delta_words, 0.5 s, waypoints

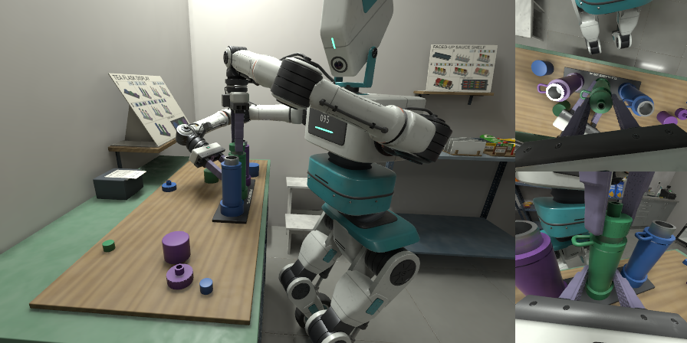R -64 313 793, 76 50 -42, -48 0 -88, 57. L -62 193 792, 0 100 0, 26 0 -96, 50. Base. Camera 394, 1 33 94, 100 -2 0

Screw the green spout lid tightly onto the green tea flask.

R right 0 tipaway 0 close 12 L down 2 cw 60 close 9 B500500500
